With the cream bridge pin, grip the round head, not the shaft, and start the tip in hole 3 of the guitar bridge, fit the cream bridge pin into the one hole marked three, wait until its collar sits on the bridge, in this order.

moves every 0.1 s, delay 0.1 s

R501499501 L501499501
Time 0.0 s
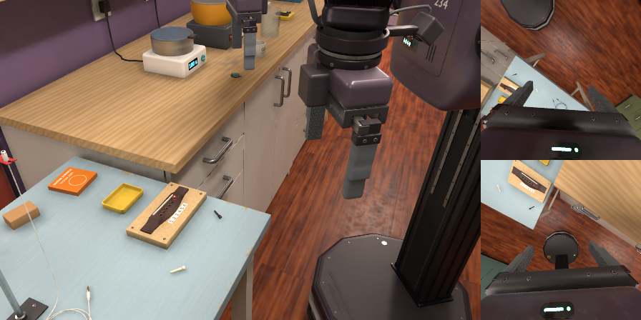C536 R501576446500600500480500598110e546501508 L527571346500600500521500402110e602499356

R501502501 L501501501
R501508502e499510498 L501507502e496509501
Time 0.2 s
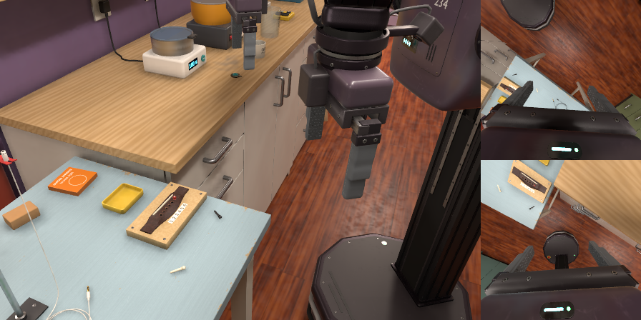C536 R500577446500600500480500598110e546501508 L527572346500600500521500402110e602500356

R501516502e500518498 L501515502e496517502
R501522502e499523498 L501522501e497522501
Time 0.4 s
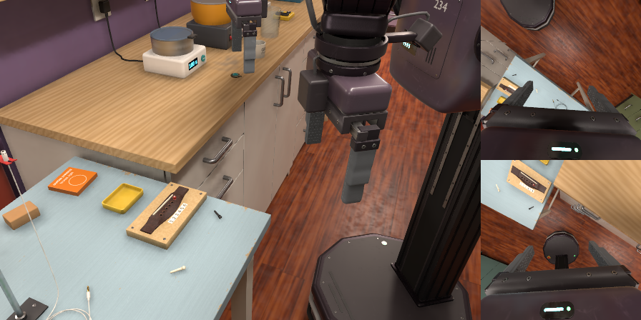C536 R501580446500600500480500598110e546504508 L527575347500600500521500402110e602503356

R501525501e497524499 L501525501e497523498
R501523501e497523498 L501522501e497522499
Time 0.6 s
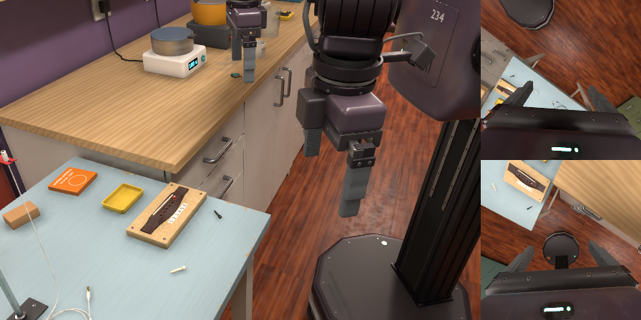C536 R500586446500600500480500598110e546510509 L527581346500600500521500402110e602508355

R501520501e498522498 L501519501e497521501
R502519501e499521498 L502519502e497521501
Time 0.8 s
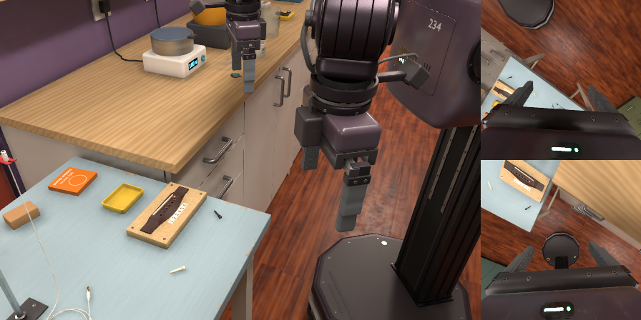C536 R500590446500600500480500598110e546512509 L527585346500600500521500402110e602511355

R502519502e500521498 L502519502e497520501
R501518502e500520497 L501518501e496520502
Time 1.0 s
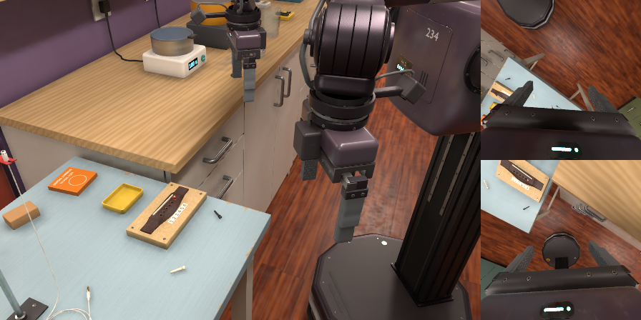C536 R501596446500600500480500598110e546519509 L527591347500600500521500402110e602517355

R501517501e500520497 L501517501e496520502
R501513501e502519496 L501513501e496518504
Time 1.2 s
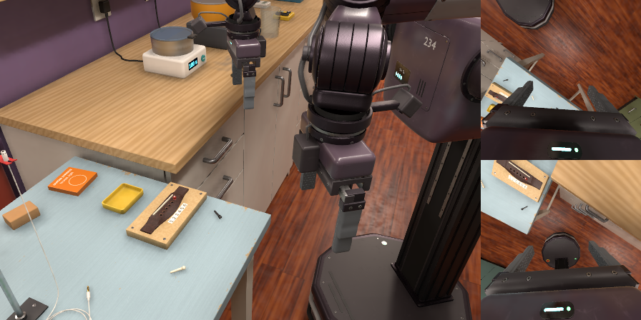C536 R501600446500600500480500598110e546523509 L527595346500600500521500402110e602522355

R501506501e501512496 Le496511504
Re500504497 L501500502
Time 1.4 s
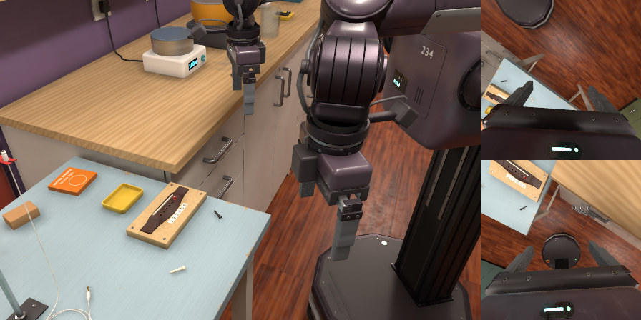C536 R501601446500600500480500598110e546525509 L527596346500600500521500402110e602524356

L501499502
hold
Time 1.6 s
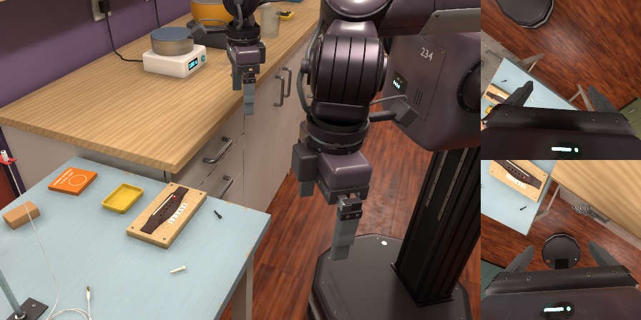C536 R501601446500600500480500598110e546526508 L527596347500600500521500402110e602524356

hold
hold
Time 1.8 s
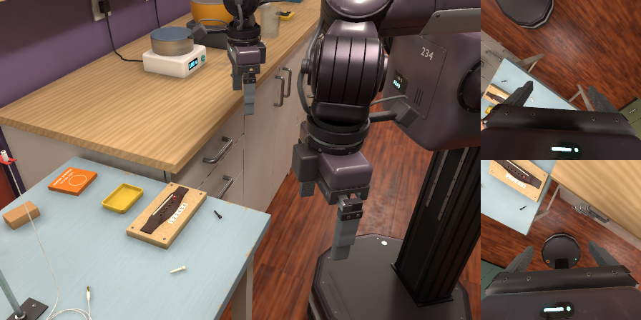C536 R501601446500600500480500598110e546526508 L527596346500600500521500402110e602524356

L501500500
L503500497499503501500
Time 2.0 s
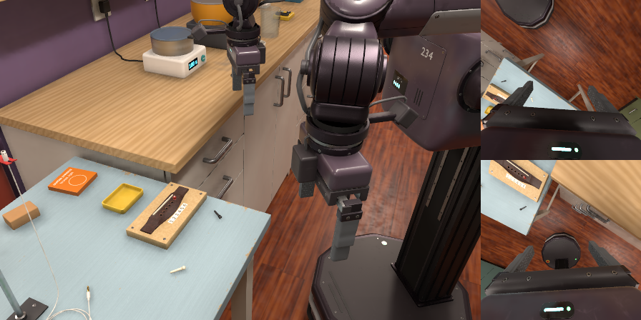C536 R501601446500600500480500598110e546526508 L527596346500600500521500402110e602524356

L505500491499506503500
L507501485499509504500
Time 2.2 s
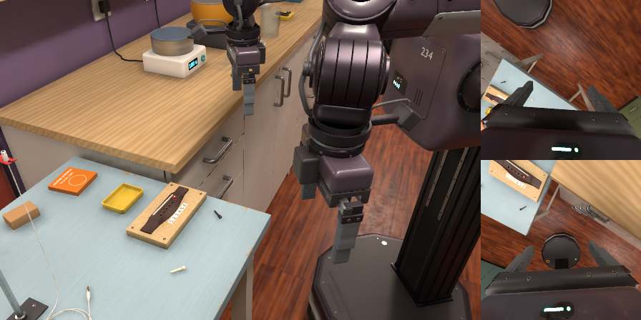C536 R501601446500600500480500598110e546526508 L527597345499600499517500402110e603525356

L509503481498513505500e514508487
L511505478497516506500e518512483
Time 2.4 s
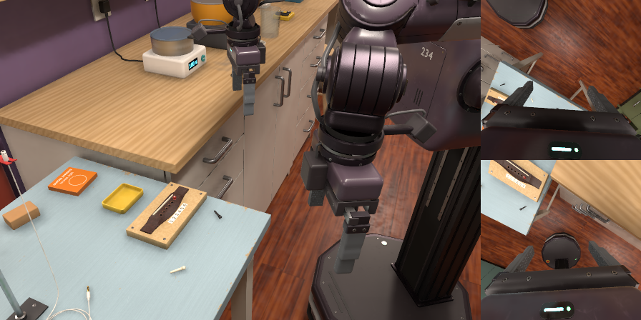C536 R501601446500600500480500598110e546526508 L529597341496600499509499400110e606525354

L511507476496519506500e522515482
L511510476495522507500e524518481
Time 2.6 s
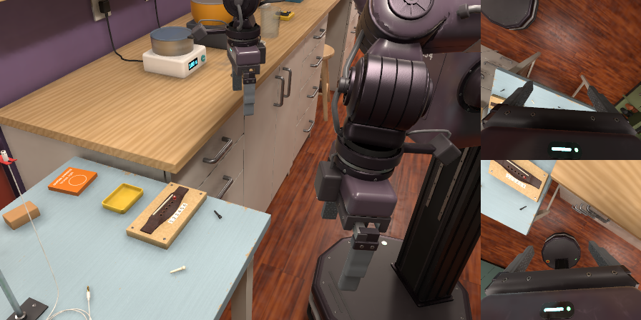C536 R501601446500600500480500598110e546526508 L531599335491600497496497400110e611528350

L510513478494525508500e526523480
L508516481493527509500e526528479
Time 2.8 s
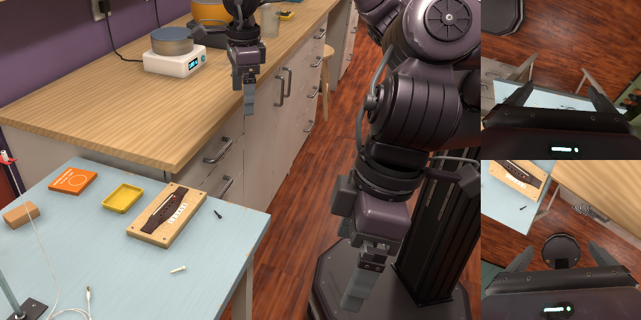C536 R501601446500600500480500598110e546526508 L534602329482598496473491404110e620535343

L504519485492529509500e524532480
L499520492490531510500e521537481
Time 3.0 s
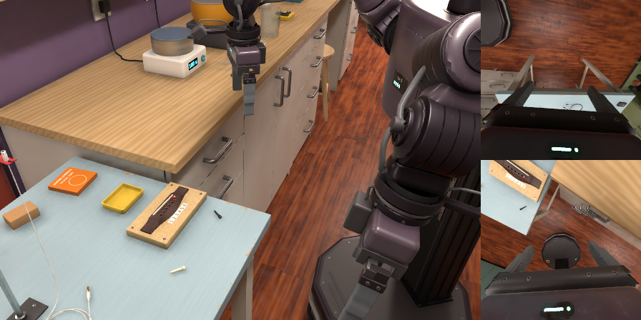C536 R501601446500600500480500598110e546526508 L535605326476597495458485410110e624539340

L494521499489532510500e518541483
L489519506488532511500e514542486
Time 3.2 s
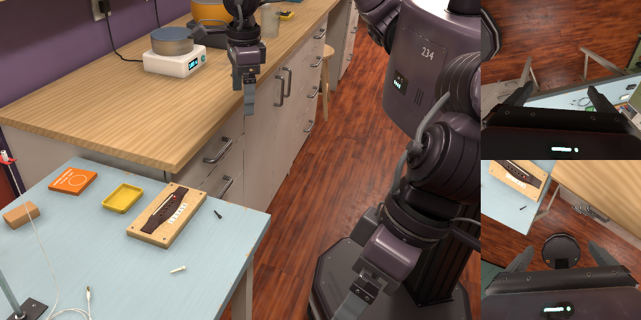C536 R501601446500600500480500598110e546526508 L533612324465594494435472429110e631552334

L484517513487531512500e509544488
L480513519485530512500e504545490
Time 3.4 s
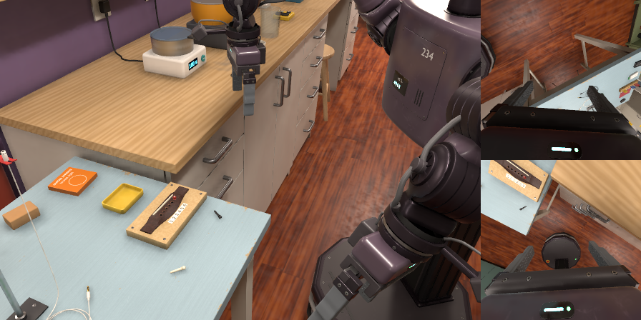C536 R501601446500600500480500598110e546526508 L531615326458591495426463444110e633557333

L477509524484529512500
L475504528485528512500
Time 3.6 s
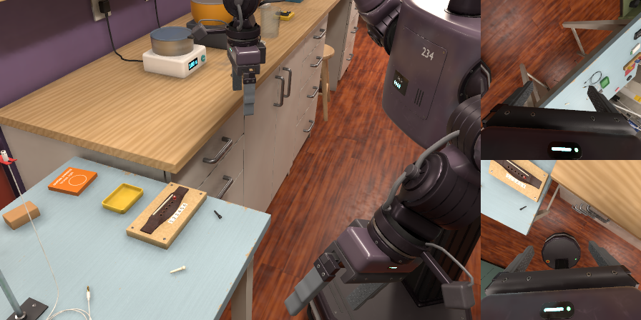C536 R501601446500600500480500598110e546526508 L524618332446584496419447474110e633571330

L477500530485525512500e492540497
L478496531485522512500e489545498
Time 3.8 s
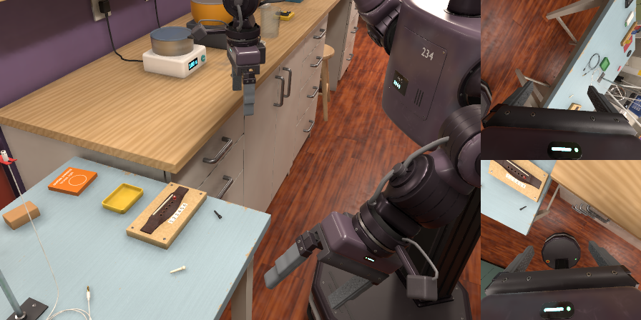C536 R501601447500600500480500598110e546526508 L518618338439579498421439497110e632579329

L479493530486519511500e488533500
L483491527488515510500e488525502
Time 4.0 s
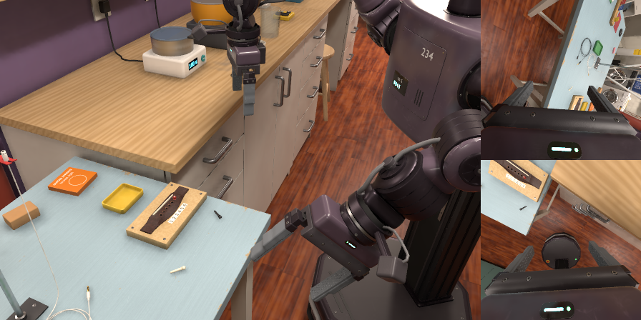C536 R501601446500600500480500598110e546526508 L514618343433574499426434511110e631584329

L487490524490512508500e489520502
L491493518492509506500e491515502
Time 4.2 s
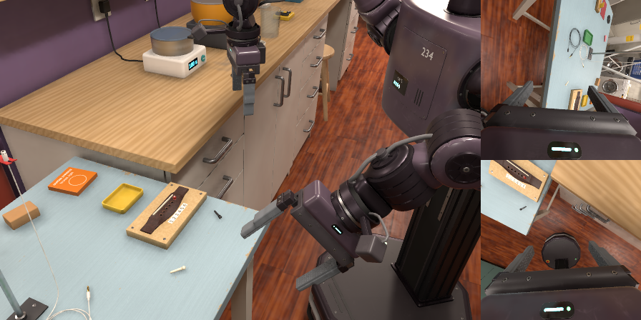C536 R501601446500600500480500598110e546526508 L510616349428570500433430525110e628589330

L494494512495506504500e493511501
L498497506498503502500e496506501
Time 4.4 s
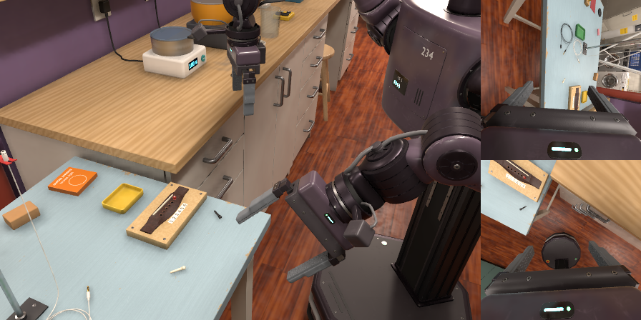C536 R501601446500600500480500598110e546526508 L508614352426567501437430533110e626592330

L500498502
hold
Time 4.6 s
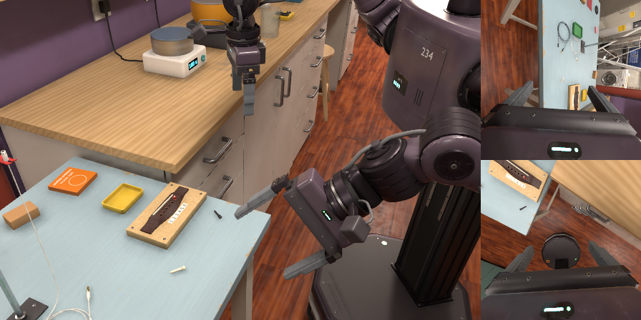C536 R501601446500600500480500598110e546526508 L507614353425566501438429535110e625593330

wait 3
L502499501
L503498502
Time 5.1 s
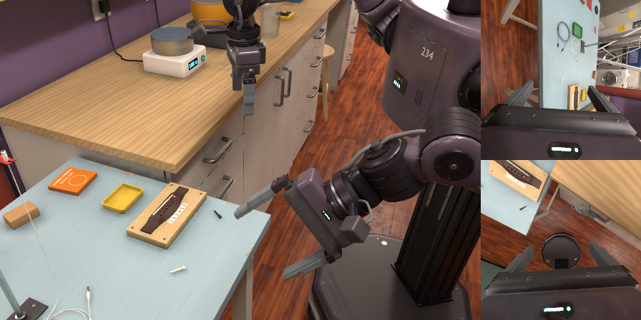C536 R501601446500600500480500598110e546526508 L507614353425566501438429535110e625593330

hold
hold
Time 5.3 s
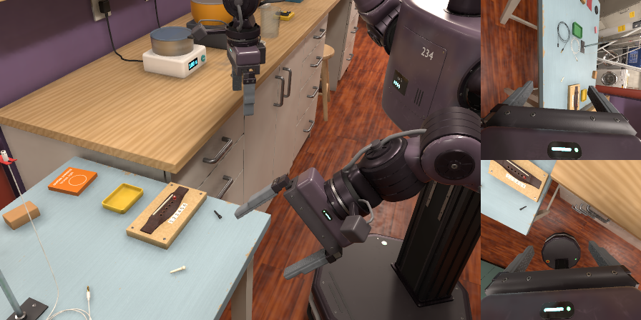C536 R501601446500600500480500598110e546526508 L508614353425566501438429535110e626593330

hold
L497502503496502500460
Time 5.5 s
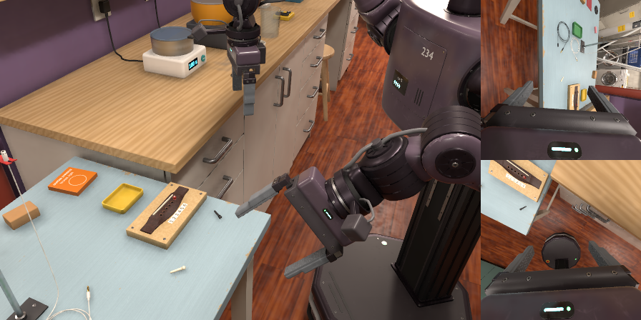C536 R501601446500600500480500598110e546526508 L508614353425566501438429535110e626593330

L492504506491503500460
L487506510487504500460
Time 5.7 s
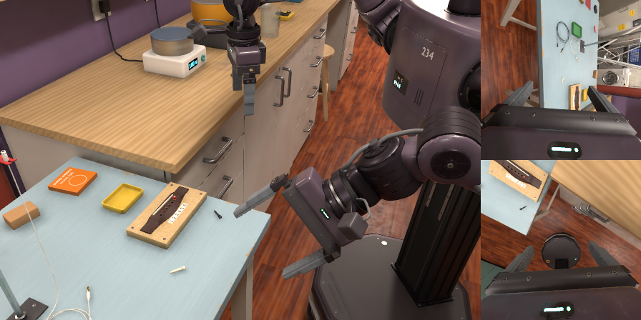C536 R501601446500600500480500598110e546526508 L507614354425566500439431539110e624594330

L484507512484505501500
L484507512483506501460
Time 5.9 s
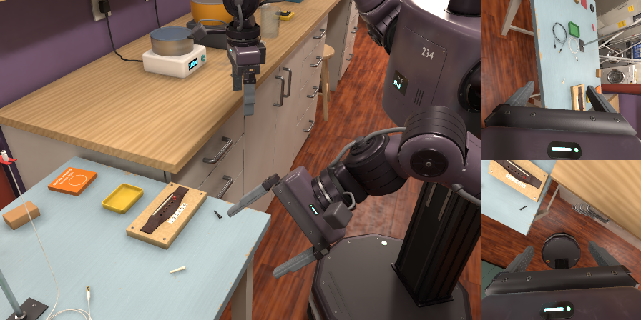C536 R501601446500600500480500598110e546526508 L503616356425566495441436548099e619597331

L484508511483506500460
L484509512483506500473
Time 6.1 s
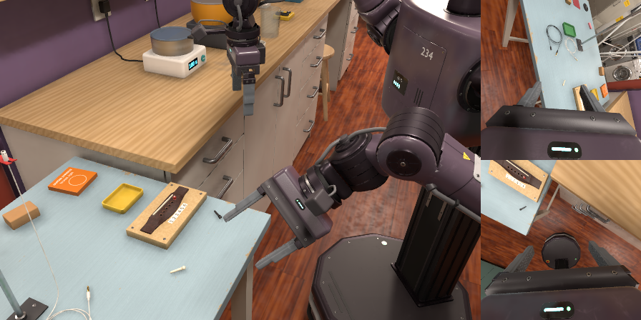C536 R501601446500600500480500598110e546526508 L498619359424564489444445562069e611602333

L484509513483506501500
L484509512483505501500
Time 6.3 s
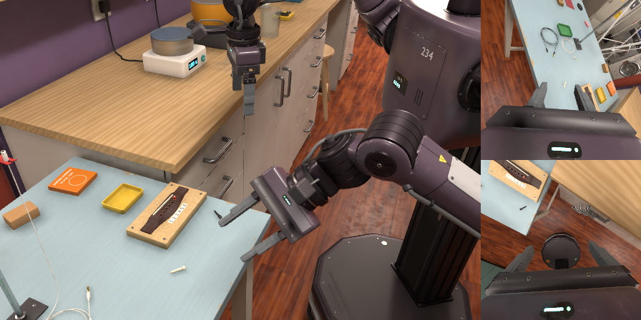C536 R501601446500600500480500598110e546526508 L494621361424562484447453571050e606605335

L484510512483505500500
L484510512483506500500
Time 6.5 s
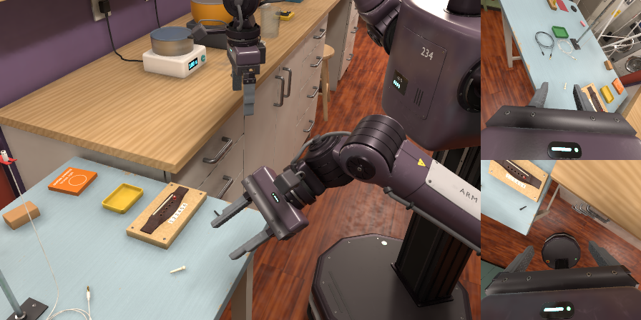C536 R501601446500600500480500598110e546526508 L490623364423560479450464579050e602607337

L484511512483506501500
L484511513483506501500
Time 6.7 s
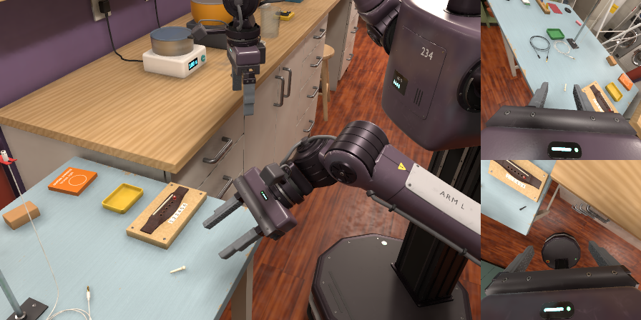C536 R501601446500600500480500598110e546526508 L486626366422557475454475585050e600608338

L484511513483506501500
L484512512484506501500
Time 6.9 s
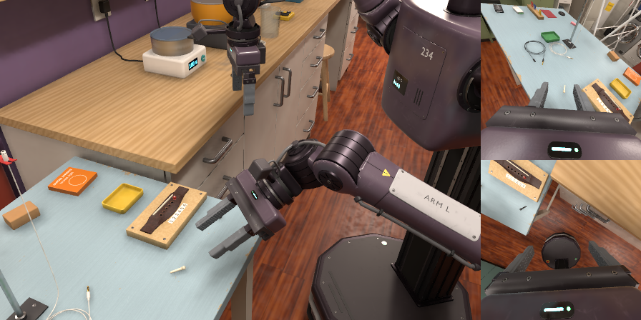C536 R501601446500600500480500598110e546526508 L483629369420554471458486590050e598609339

L485512512485505500500
L488510509490503500500
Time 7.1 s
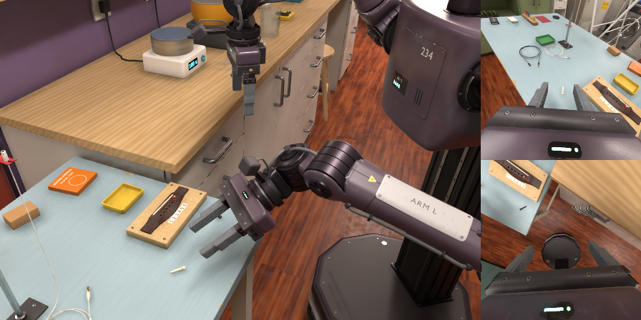C536 R501601446500600500480500598110e546526508 L479632371420550468462497592050e596608340

L491507507496502501500
L495504505
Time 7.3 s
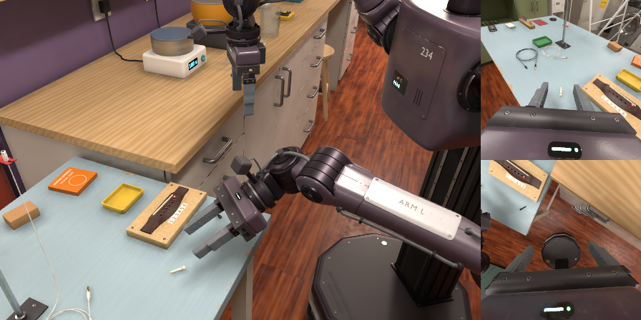C536 R501601446500600500480500598110e546526508 L477634372419549468463500593050e595608340

hold
hold
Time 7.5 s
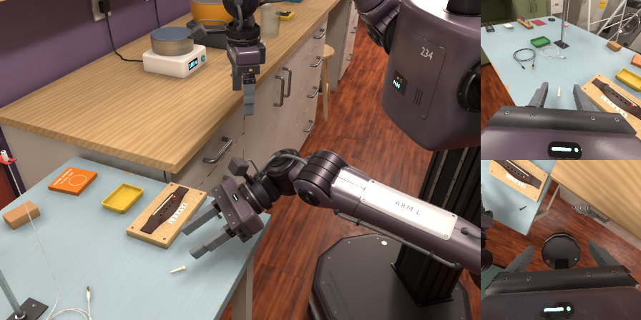C536 R501601446500600500480500598110e546526508 L476635373419549468463500593050e594608340

hold
L496506499500500500466
L492514498
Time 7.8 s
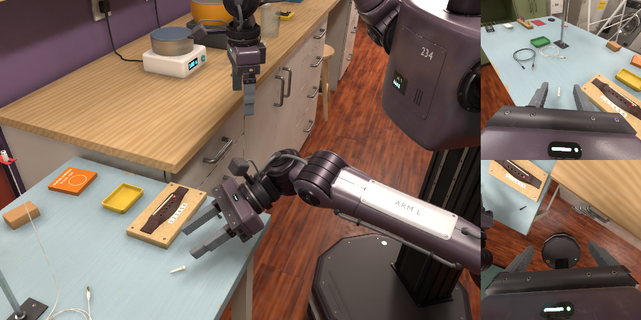C536 R501601446500600500480500598110e546526508 L476635373419549468464500593050e594608340

L491518498
L493520499
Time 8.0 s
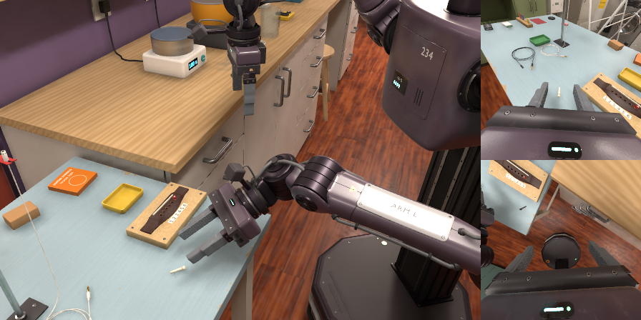C536 R501601446500600500480500598110e546526508 L473639372419549468463500593046e593608341

L496519500
L498516500
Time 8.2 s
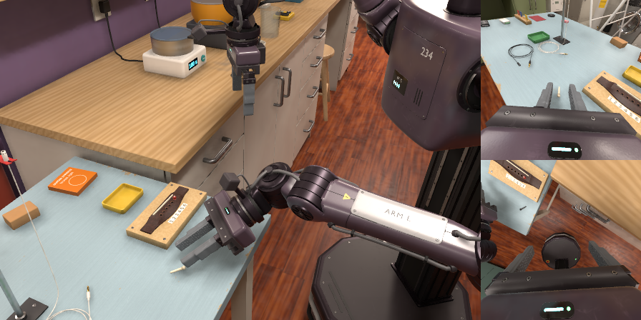C536 R501601446500600500480500598110e546526508 L472644372419549468463500593017e592608341

L499512500500501500500
L500507501
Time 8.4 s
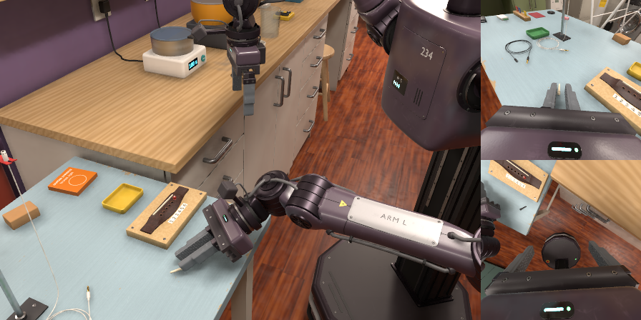C536 R501601446500600500480500598110e546526508 L471648371419549468464500593016e592608341

L501504501
hold
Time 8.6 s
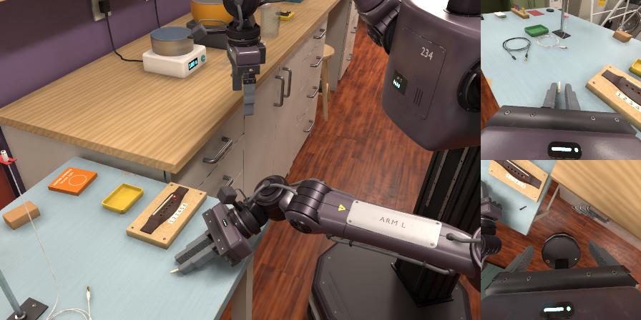C536 R501601446500600500480500598110e546525508 L471648371418549469464500593016e592608341

L501503501
hold
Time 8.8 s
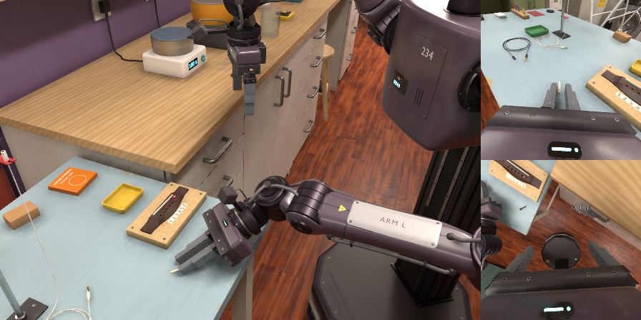C536 R501601446500600500480500598110e546526508 L471648371418548469464500593016e592608341

L501503501500500499484
hold
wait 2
